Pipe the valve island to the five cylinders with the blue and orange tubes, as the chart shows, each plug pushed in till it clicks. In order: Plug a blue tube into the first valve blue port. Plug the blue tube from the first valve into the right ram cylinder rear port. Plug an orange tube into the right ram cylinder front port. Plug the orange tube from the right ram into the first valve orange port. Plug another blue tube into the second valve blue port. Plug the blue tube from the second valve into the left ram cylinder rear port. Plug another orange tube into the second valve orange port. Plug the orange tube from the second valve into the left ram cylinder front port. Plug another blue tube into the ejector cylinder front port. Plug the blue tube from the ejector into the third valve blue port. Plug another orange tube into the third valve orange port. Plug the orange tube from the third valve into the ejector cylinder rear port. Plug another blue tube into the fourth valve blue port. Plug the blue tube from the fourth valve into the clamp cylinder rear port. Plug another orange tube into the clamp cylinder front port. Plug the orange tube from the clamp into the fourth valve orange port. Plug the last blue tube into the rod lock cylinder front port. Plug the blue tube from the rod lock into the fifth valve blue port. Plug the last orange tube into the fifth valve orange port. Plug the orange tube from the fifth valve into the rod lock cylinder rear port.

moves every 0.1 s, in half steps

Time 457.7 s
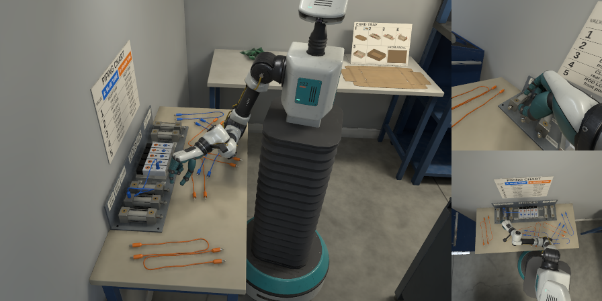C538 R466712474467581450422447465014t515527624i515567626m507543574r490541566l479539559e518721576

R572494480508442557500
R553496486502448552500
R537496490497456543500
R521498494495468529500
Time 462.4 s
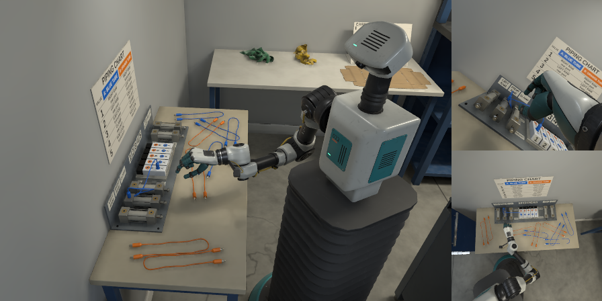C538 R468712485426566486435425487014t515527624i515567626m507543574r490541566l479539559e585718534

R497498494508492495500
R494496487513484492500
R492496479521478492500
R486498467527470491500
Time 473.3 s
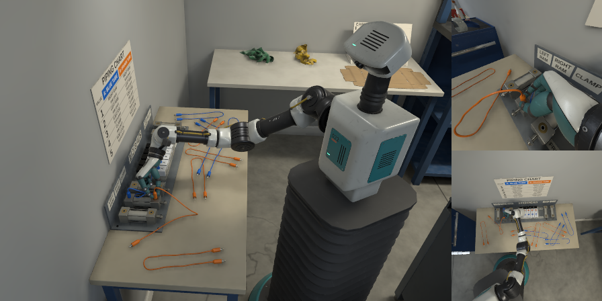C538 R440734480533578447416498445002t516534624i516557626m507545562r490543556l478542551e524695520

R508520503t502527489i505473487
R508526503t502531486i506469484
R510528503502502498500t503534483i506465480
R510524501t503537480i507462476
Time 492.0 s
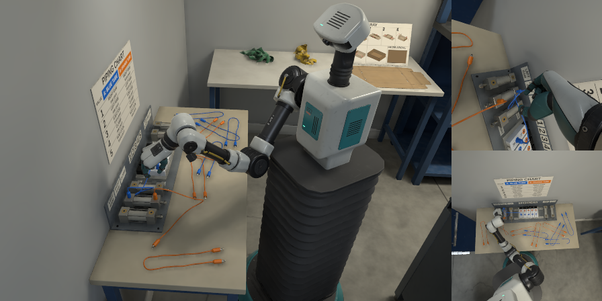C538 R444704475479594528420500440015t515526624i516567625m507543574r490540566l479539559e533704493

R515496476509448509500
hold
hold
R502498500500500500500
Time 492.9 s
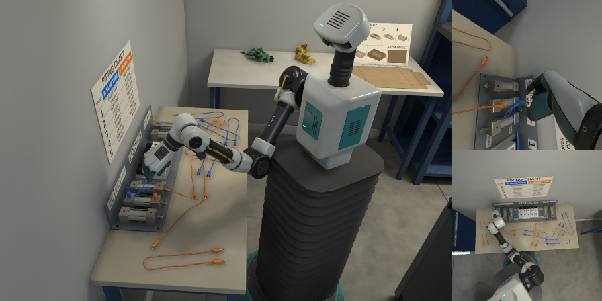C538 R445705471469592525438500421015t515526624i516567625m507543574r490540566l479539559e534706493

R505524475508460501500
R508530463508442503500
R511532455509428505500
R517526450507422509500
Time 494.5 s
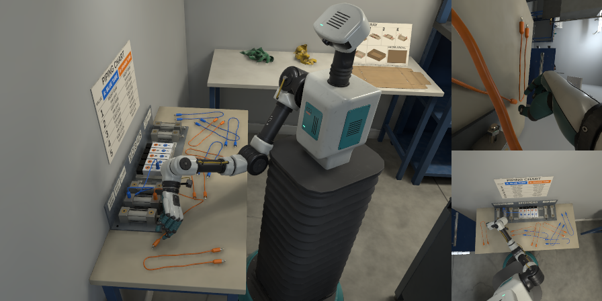C538 R453740439446571454565500424015t515526624i516567625m507543574r490540566l479539559e534712507

hold
hold
R493506495
R485516490
R480524486
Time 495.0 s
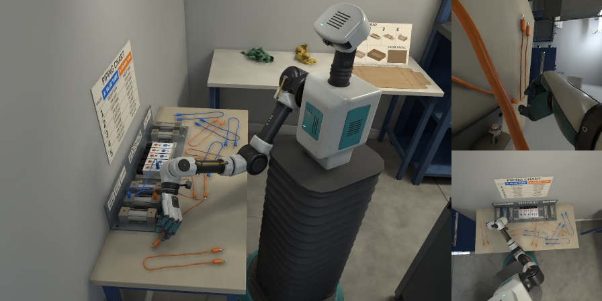C538 R452742438446571454565500424015t515526624i516567625m507543574r490540566l479539559e532711506

R482524486
R489524491
R495520494
R502516498
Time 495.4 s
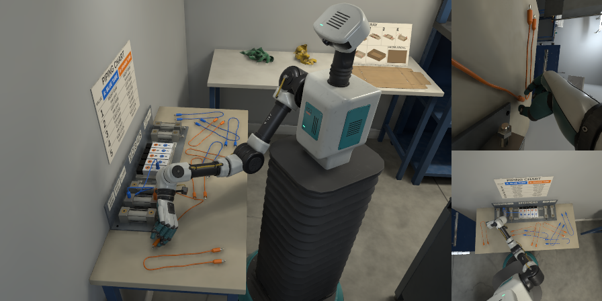C538 R448747437446571454565500424015t515526624i516567625m507543574r490540566l479539559e529709505

R502510498
R502506500
hold
hold
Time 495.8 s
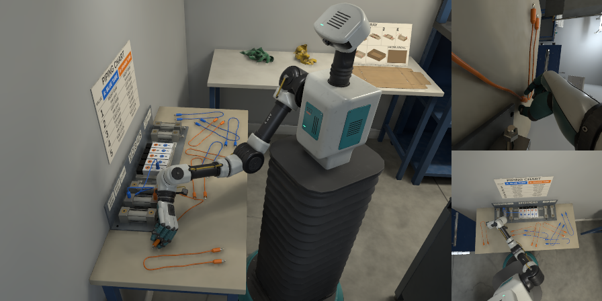C538 R448748436446571454565500424015t514526624i515567625m507543574r490540566l479539559e529709505

Rt501505500i500495500
hold
Ri500494500
R504500500t501505500i501494500
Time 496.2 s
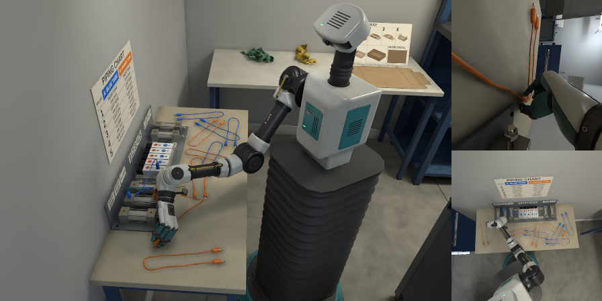C538 R448748436446571454565500424009t515530624i515564626m507543574r490540566l479539559e529709505

hold
Rt501504499i501493498
Rt501511497i502486496m500500497r500501498l500500498
Rt502515495i503483494r500500497
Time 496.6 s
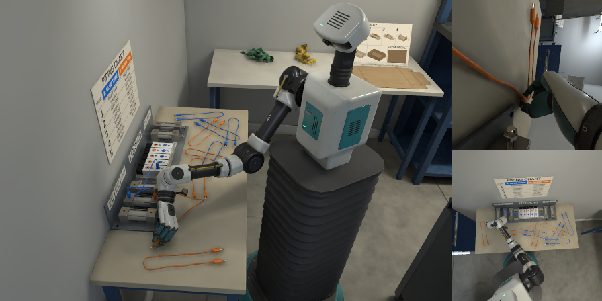C538 R448748436446571454565500424002t515534624i516559625m507543573r490540565l479539558e529709505

Rt501511497i502488496r500500498
Rt500503499i500497499m500500501r500500501l500500501
Rt500497500i500502500m500500502r500500502l500500502
Ri500502500m500500502
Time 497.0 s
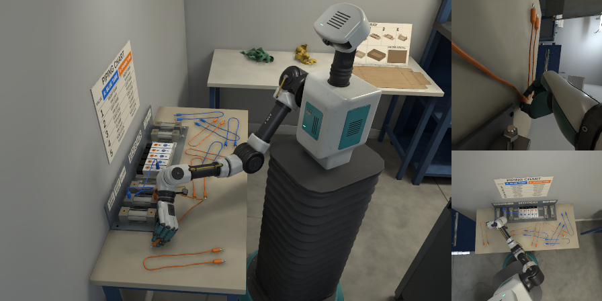C538 R448748436446571454565500424005t515532624i516560625m507543573r490540565l479539559e529709505

Ri500502500
hold
Rt500504500i500496500
hold
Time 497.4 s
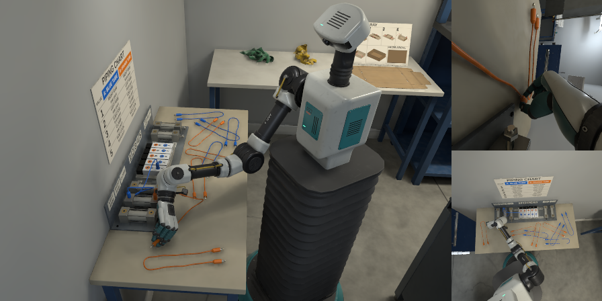C538 R448748436446571454565500424004t515532624i516559626m507543574r490540565l479539559e529709505

Rt500499500i500499500
Rt501506498i501493497l500500499
Rt502515495i503486494m500500497r500500497l500500497
Rt502520493i503481492
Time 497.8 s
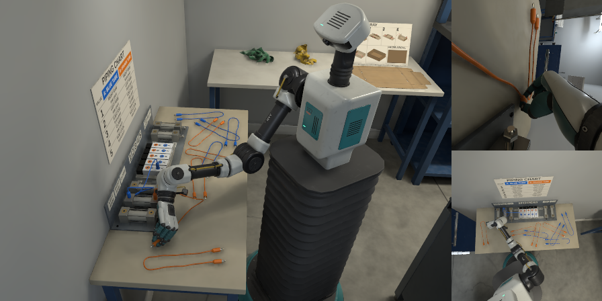C538 R448748436446571454565500424002t515534623i516558625m507544572r491540564l479539557e529709505

Rm500500497r500500497l501501497
Ri503481492m500500497r500500497l501501498
Rm500500497l501501498
Rm500500497r500500497l500500498
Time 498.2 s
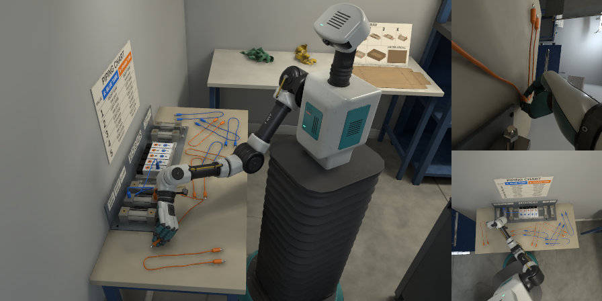C538 R448748436446571454565500424001t515534623i516558625m507544568r491540560l479540554e529709505

hold
Rm500500497r499501497l500500498
R505492506
R509480513m500500497l500501498
R515452528t502515495i503485494r500501499
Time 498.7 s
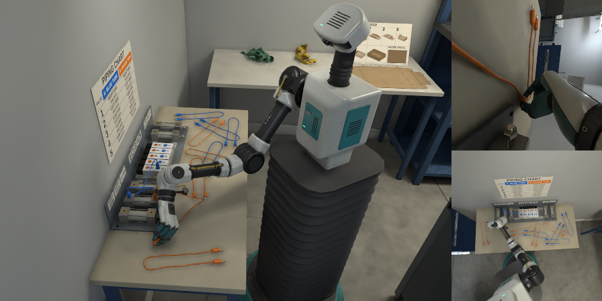C538 R449747437446571454565500424002t515534623i516558625m507544565r490541557l479541552e530710506

R519422546t501509497i501491497m500501498l500501499
R515396563504510496500t501508498i501492498r500501499
R504384570511526487500t501510497i502489496r500501499
R492386571517546476500t501512496i502487495r500502499
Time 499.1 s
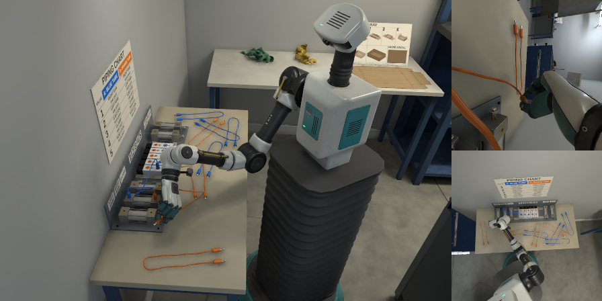C538 R451730449446574460559500419003t515534624i516558625m507545563r490542556l478542551e532713511

R480398571523560467500t502515495i503485494
R473418569522568459500t502517494i503483493
R468432572517570458500t502519493i503482492
R464446578513572456500t502516495i503485494
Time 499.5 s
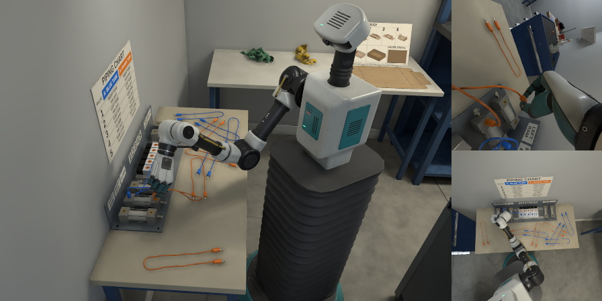C538 R447714465457590493519502402002t515534624i516557625m507545563r490543556l478542551e524708510

R463460581507570455500t501509497i501491497
R463470583501572454500t501507498i501493498
R463478585497572454500
R463486587491572455500
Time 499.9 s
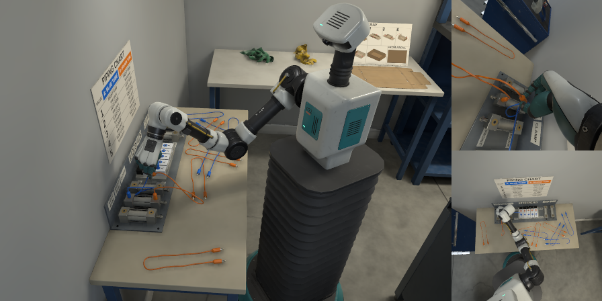C538 R440708482489599509472505404003t516534624i516558625m507545563r490543556l478542551e513701519

R465492586485570457500
R467496586481570460500
R467500586476570462500
R469506586472570465500
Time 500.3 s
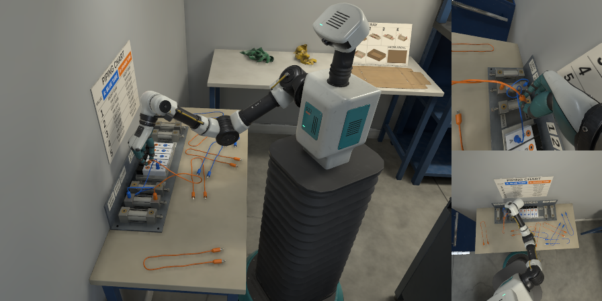C538 R434708499519598494432509427003t516534624i516558625m507545563r490543556l478542551e507697536

R473510583468570469500
R476514577465570474500
R480520573461570478500
R483528568458570483500
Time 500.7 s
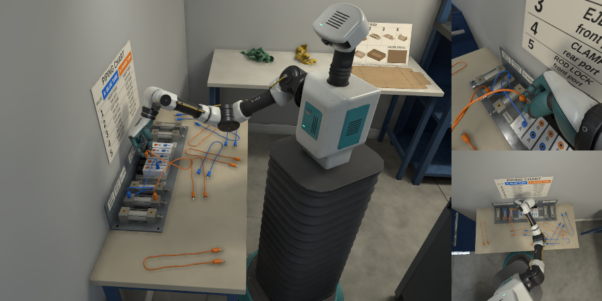C538 R428711514527588460407512464003t516534624i516558625m507545563r490543556l478542551e511696558

R487538564456570487500t500508498i501491497
R490552553461560490500
R492566539471544495500t501511497i502489496
R494566523484526500500t501509498i502491497
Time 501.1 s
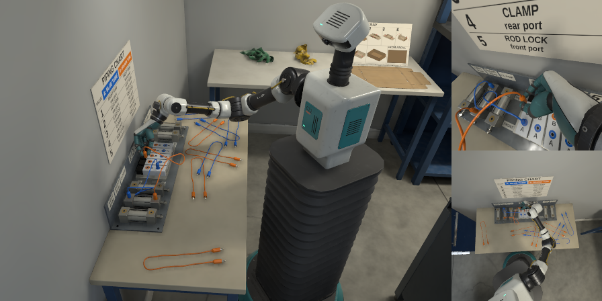C538 R425721524510572431401515500003t515534624i516558625m507545563r490543556l478542551e523698575

R499550508492512501500
R500528502t501508497i501491497
R502512500t501507497i501492497
hold
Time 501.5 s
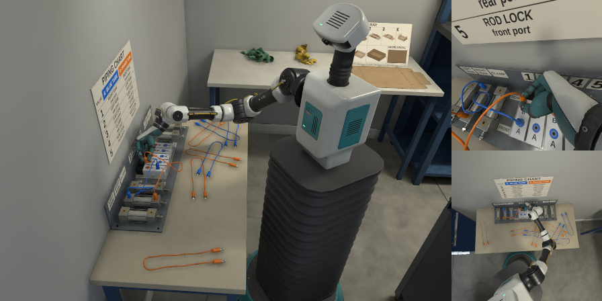C538 R424728525506569428401514505003t515534624i516558625m507545563r490543556l478542551e525700575

Rt501508498
Ri501493498
hold
hold
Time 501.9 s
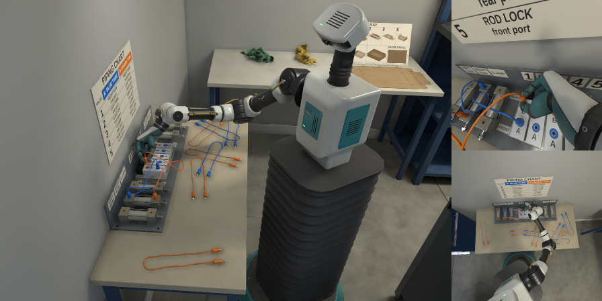C538 R424729525506570428401514505003t515534624i516558625m507545563r490543556l478542551e525700575

hold
hold
hold
hold
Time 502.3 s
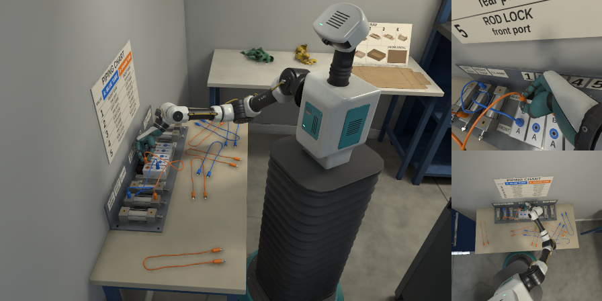C538 R424729525506570428401514505003t515534624i516558625m507545563r490543556l478542551e525700575

hold
hold
hold
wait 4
R506500497498500502500
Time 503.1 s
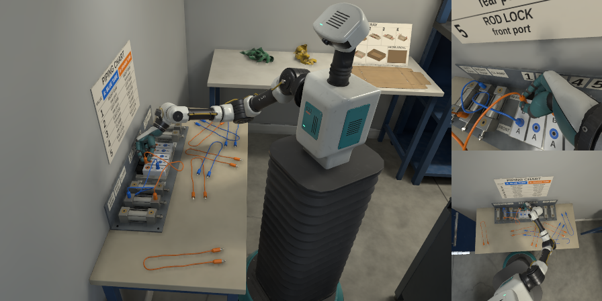C538 R424729525506570428401514505003t515534624i516558625m507545563r490543556l478542551e525700575

R508506497494500505500
R508508497493500507500
R506506499
R504506500
